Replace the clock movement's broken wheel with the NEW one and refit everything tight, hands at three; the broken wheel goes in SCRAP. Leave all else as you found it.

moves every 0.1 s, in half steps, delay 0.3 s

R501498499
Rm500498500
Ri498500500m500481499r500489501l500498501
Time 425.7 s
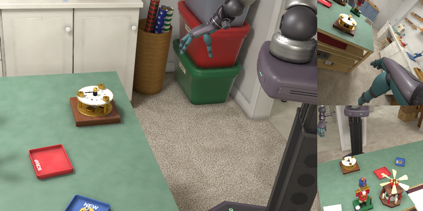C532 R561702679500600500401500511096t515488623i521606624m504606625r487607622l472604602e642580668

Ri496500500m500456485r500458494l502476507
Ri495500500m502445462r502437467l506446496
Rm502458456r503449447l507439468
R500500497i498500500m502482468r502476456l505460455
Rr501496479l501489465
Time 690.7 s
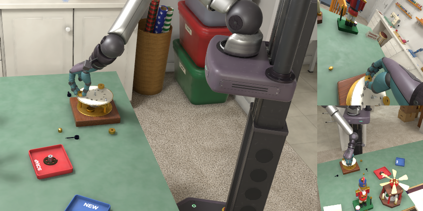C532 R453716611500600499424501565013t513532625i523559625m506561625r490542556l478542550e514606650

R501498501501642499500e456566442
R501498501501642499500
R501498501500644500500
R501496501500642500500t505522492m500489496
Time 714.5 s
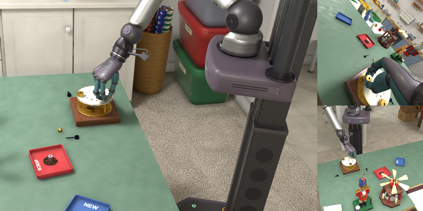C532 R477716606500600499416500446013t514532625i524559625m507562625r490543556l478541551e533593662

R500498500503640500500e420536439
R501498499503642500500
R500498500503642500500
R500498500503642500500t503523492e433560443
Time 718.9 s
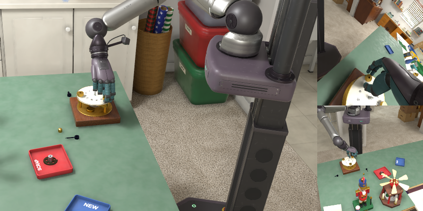C532 R476716607499600500543500410028t515525624i524568625m506569625r490540566l479539560e533628673

R500498497503358500500
R501498499503358500500
R503498497503358500500
R503498497503358500500
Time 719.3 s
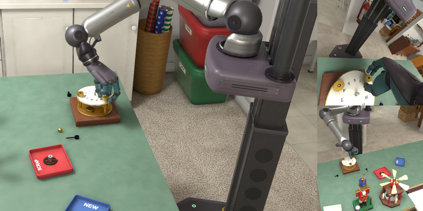C532 R476716607500600499598500481028t515525624i524568625m506569625r490540566l479539560e514628655

R503498497503358500500
R501496499503360500500e485458467
R501498499503360500500
R501498499500360500500
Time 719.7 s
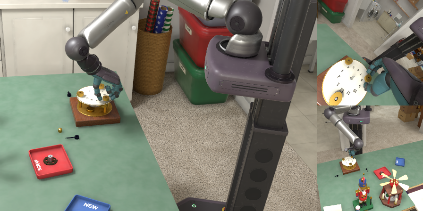C532 R476716606500600500586500552028t515525624i524568625m506569625r490540566l479539560e508624646

R503498500500360500500
R504498501500360500500e525440518
R506498500500360500500
R504498498500360500500e545442540
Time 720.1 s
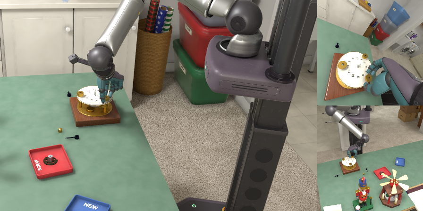C532 R476716606500600500519500598028t515525624i524568625m506569625r490540566l479539560e507616642

R504498501500360500500
R504498501500360500500e567444554
R504498501500360500500
R503498500499360501500e580454561
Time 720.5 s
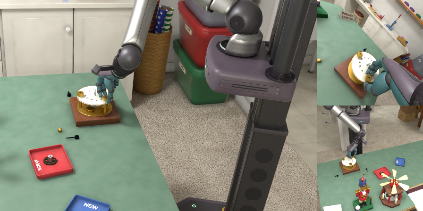C532 R476716606500600500432500573028t515525624i524568625m506569625r490540566l479539560e514603648

R503498503499360501500
R503498503499360501500
R503498506500360500500
R502498507500360500500
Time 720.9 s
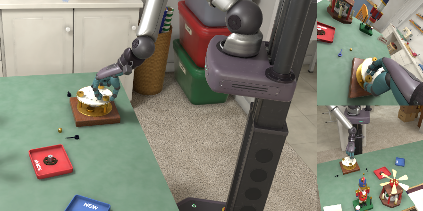C532 R477716605500600500400500499028t515525624i524568625m506569625r490540566l479539560e526594657

R500500508499360499500e520536535
R500500508499360499500t500504500i500496500m500495500
R497498506499360499500
R497496503499382499500i500496500m500495500
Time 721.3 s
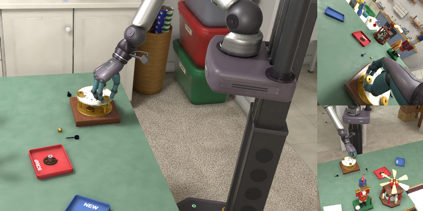C532 R477716606500600501434501425028t515525624i524568625m506569625r490540566l479539560e534594664

R497498503499426499500t499503500i500496500m500495500
Rt499503500i500496500m501500500
Rt500503500i500496500m500501500
Rt500504500i499496500
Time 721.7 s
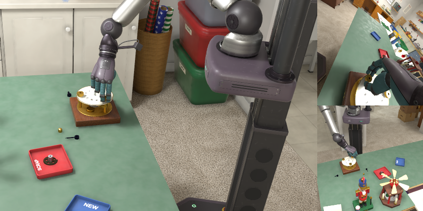C532 R477716607500600501495501400020t516529624i524564625m506564625r490540566l479539560e530601664

R500498500t500499500i499500500m500499499
R500498500500522500500t501507498i499497499m500494498r500500499l500500499
R500498497500564500500t501515495i499493497m500491496r500500497l500500497
R501498499500606500500t502520493i498490496m499489496l501500497
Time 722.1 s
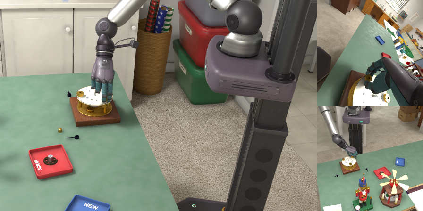C532 R477716607500600500503500400017t515531624i524561626m506565625r490540566l479539560e529603664

R501498499499632501500r500500497
R501496499500640503500t502518494i498492497m500492497r500500497l501501498
R501496499501642501500t502520493i499491497m500492497l501500498
R501498499501640501500r500500497l500500498e469476463
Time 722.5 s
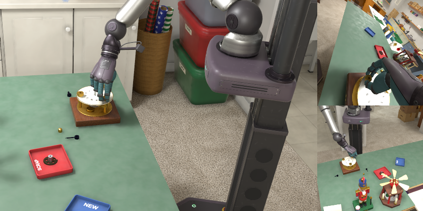C532 R477716606501600500455500411013t515532624i523560625m506562624r490540563l479539557e533598665

R501498499501640501500r500500497l500500498
R500498500501640501500i498493498l500500498e438520455
R500498500503640500500
R500498500503640500500i498492497r499501498l500501498e420544442
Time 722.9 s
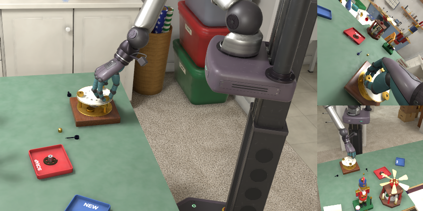C532 R477716606500600499403500474013t514532624i524559625m506562625r491540560l479540554e530593660

R501498499503642500500
R501498499503642500500e429560444
R501498499501642499500r500502499l500501499
R503498500500640500500
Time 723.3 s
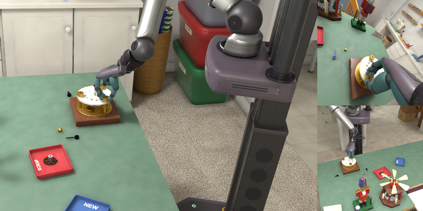C532 R477716606500600499411500545013t515532624i524560625m506562625r490540558l479540552e521597653

R503498500500640500500e461564469
R503498500500640500500
R503498500501640499500
R503498500501640499500e490560502
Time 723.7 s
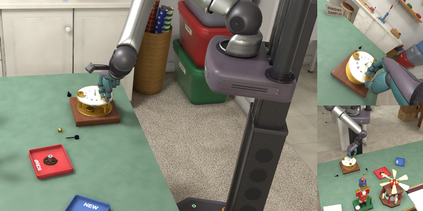C532 R476716606499600500484500599013t515533624i524560625m506562625r490542556l478542551e509609643

R503496500499640499500
R503498500497640500500
R504496501499640501500t501518494i498490497r500501499
R504498501500640500500
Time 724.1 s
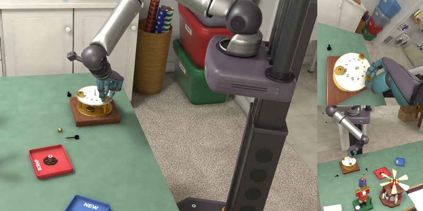C532 R476716606500600501563500578013t515533624i524560625m506562625r490542556l478542551e506620643

R504498501500640500500
R503498500499640501500
R503498500499640501500e568520583
R503496500499640501500t500514495i498494497m500495498
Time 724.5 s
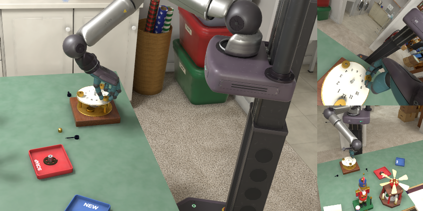C532 R476716607500600501600500506013t515532624i524560625m506562625r490543556l478542551e510626650

R503496500499640501500t500513496i498494498
R503496500499640501500
R503496500499640501500
R503498500499640501500
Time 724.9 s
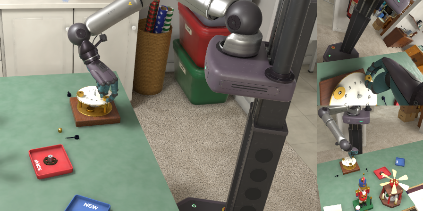C532 R477716607500600501571501430014t514532624i524560625m506562625r490543556l478542551e523628664

R501498499499642501500
R501498499499638501500t501507498i499496499m500497499
R503498497499630501500t500501500i500499500m500499500
R503498497499616501500t500498500i500502500m500502500
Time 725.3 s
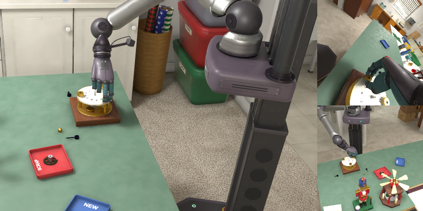C532 R477716607500600501507501400014t514532624i524560625m506562625r490543556l478542551e535624674

R501496499499580501500t500496500i500504500m500504500
R500496500500542503500t501494500i500508500m500506500r500499502l500499501
Rt502494500i500508500m500505500r500498504l500499504
Rt501496500i500505500m501502500l500499503
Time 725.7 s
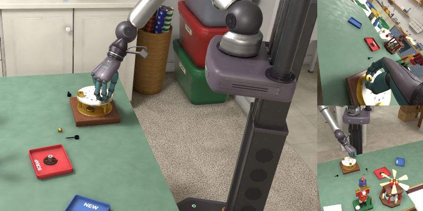C532 R477716606501600500437501422017t513530624i524561625m506564625r490543556l478542551e540605672

Rt501499500i500501500r500499506l501499505
Rl500500503
Rr500499504l500500503
R501500499500494500500r500500502l500500502
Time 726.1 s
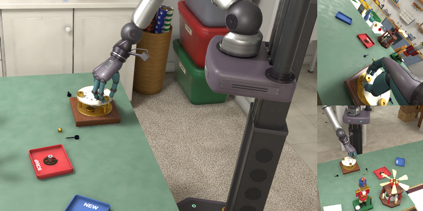C532 R477716606500600500428500430030t515525624i524570625m506569625r490541559l478540554e535595665

R501502499500462500500r500500502e537574557
R500502500500424500500r500500502e554636583
R500500503500390500500l500500501
R500496506500372500500
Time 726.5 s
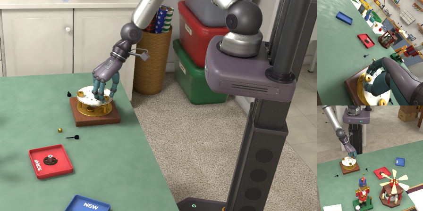C532 R477716606500600501430500429029t515525624i524569625m507569625r490540564l478540558e535595665

R500496503499364499500
R501498499499360499500l501499501
R500498497499358499500
R501498496500358497500
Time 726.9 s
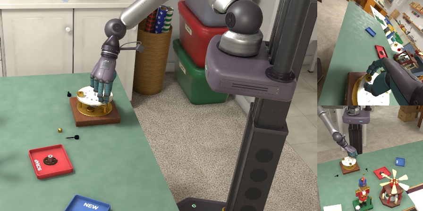C532 R477716607500600501485501401029t515525624i524569625m507569625r490540566l478540559e542619677

R501498496501358499500
R501498496501358499500
R500498497501358499500e413476405
R500498497503358500500
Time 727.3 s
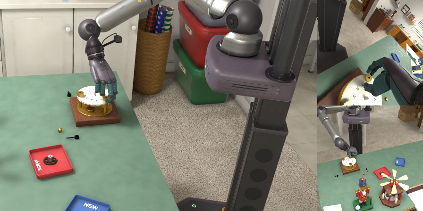C532 R476716607499600500571500430029t515525624i524569625m507569625r490540566l479539560e524630665

R500498497503358500500
R503496497503358500500
R501498499503358500500
R501498499503360500500
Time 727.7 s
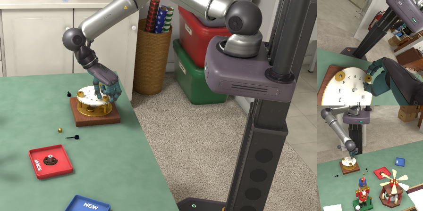C532 R476716606499600499600501506029t515525624i524569625m507569625r490540566l479539560e511626651

R501498499503360500500e488456469
R503498500503360500500
R504498498500358500500
R504498498500360500500e516444507
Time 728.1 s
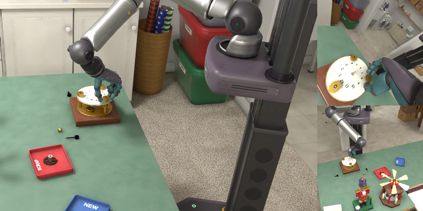C532 R476716606500600500563500578029t515525624i524569625m507569625r490540566l479539560e506619642

R504498498500360500500
R503498500500360500500e536442531
R504498501500360500500
R504498501500360500500e558442549
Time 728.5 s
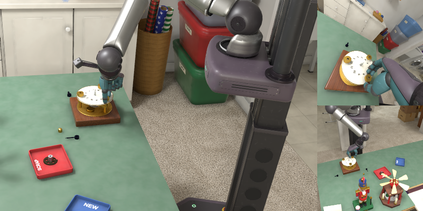C532 R476716606500600500494500600029t515525624i524569625m507569625r490540566l479539560e507612642

R504498501500360500500
R504498501500360500500e577450564
R503498503499360501500
R503498503499360501500
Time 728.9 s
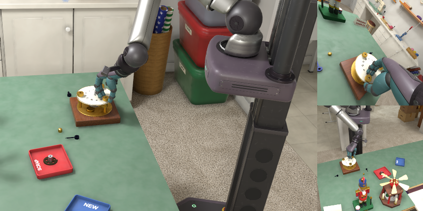C532 R477716606501600500416500554029t515525624i524569625m507569625r490540566l479539560e517599650

R502498504499360501500
R502498504500360500500
R502498507500360500500
R502500507499360499500i500499500m500499500e518544539
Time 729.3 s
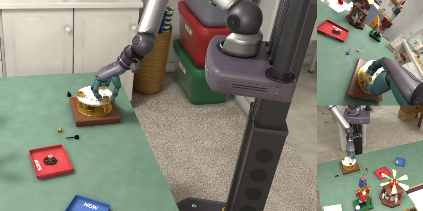C532 R477716605500600501403500474029t515525624i524569625m507569625r490540566l479539560e529592659

R500500508499360499500t500504500i500495500m500495500
R497498506499360499500
R496498504499390499500t500504500i500495500m500495500
R497498503499434499500t500504500i500495500m500495500
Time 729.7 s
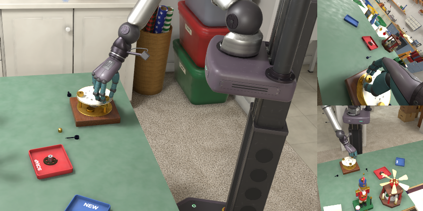C532 R477716606500600501446501416028t515525624i524568625m507568625r490540566l479539560e534595664

Ri500495500m500495500
Rt500503500i500495500m500500499
Rt500504499i499497499m500497498
Rt501512496i498494497m499493496r500500497l500500498
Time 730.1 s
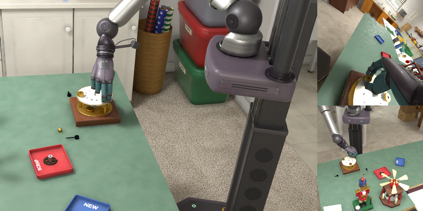C532 R477716607500600501502501400018t515530624i524562626m507563626r490540566l479539560e529603665

R500498500500530500500t501514496i498493497m499491497
R500498497500574500500l501500497
R501496499500616500500t501514496i499492498m500491498r500500497l501501497
R501498499499636501500t500513496i499493498m500492497
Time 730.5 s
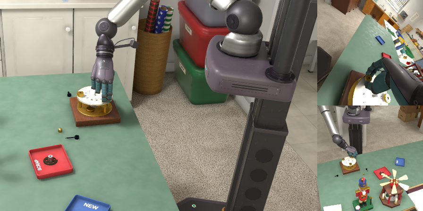C532 R477716607500600500500500400015t516531624i524561625m506562625r490540564l479539558e529604665

R500498500500640503500t500515495i499493498r500500497l500500498
R500498500501640501500t500517494i498492497m500491496r500500497l500500498e483460465
R500498500501640501500t501519494i498492497m499490496l500500498
R500498500501642501500t502520493r500501497l500501498
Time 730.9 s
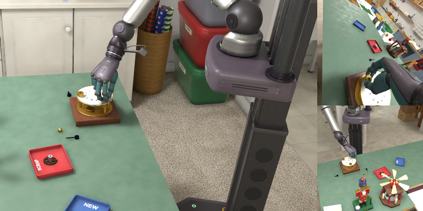C532 R477716606501600500442500419015t516531624i524560625m506561626r491540561l479540555e534598666

R501498501501642501500l500501498
R503498503503640500500m500490495r499501498
R503498503503640500500e422538435
R503498503503640500500i499492497m500489495r499501499l500501499
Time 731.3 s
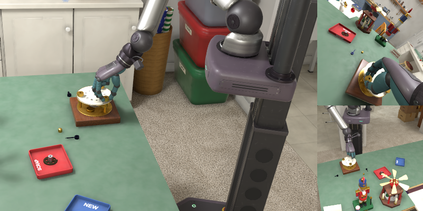C532 R477716606500600499400500499014t515532624i523559625m505561625r491541558l479540553e526594657

R503498503503640500500e433558446
R504496501501640499500
R504498501501640499500t501519493r500502499
R504498501501640499500e464562471
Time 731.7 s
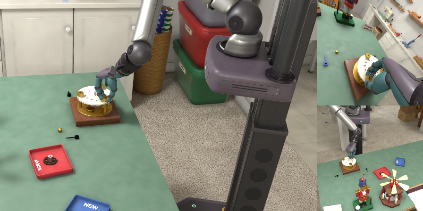C532 R476716606499600499425500566013t516532624i524559625m506562625r490541557l478541552e517599649

R504498501501640499500
R506496500499640499500
R506496500499640499500
R506496500499640499500e501554517
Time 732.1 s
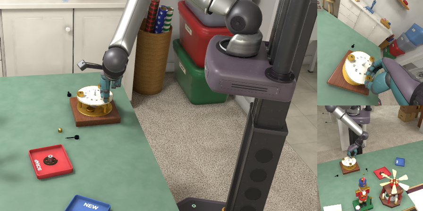C532 R476716606499600500498500600013t516532624i524559625m506562625r490543556l478542551e508609642

R504498498499640499500
R504498498499640501500t499518494i498491497
R504496498499640501500
R504496498499642501500
